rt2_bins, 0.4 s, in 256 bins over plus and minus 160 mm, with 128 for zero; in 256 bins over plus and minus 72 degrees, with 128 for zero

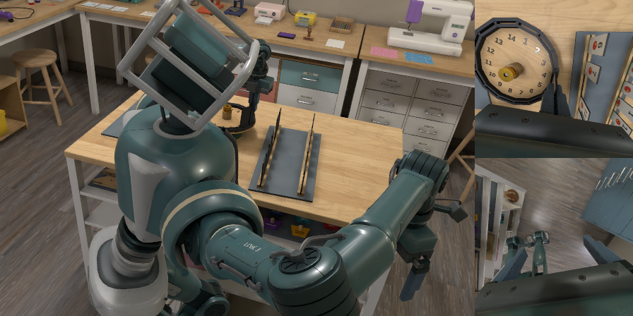R 343 -337 254, 0 0 -100, 0 -100 0, 110. L 390 526 130, -2 2 -100, 74 -67 -3, 3. Base. Camera -115 -772 835, 28 78 -55, 95 -29 7

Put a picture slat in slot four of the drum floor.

0 128 128 128 128 128 128 0 127 127 125 128 128 127 255 128 128 128
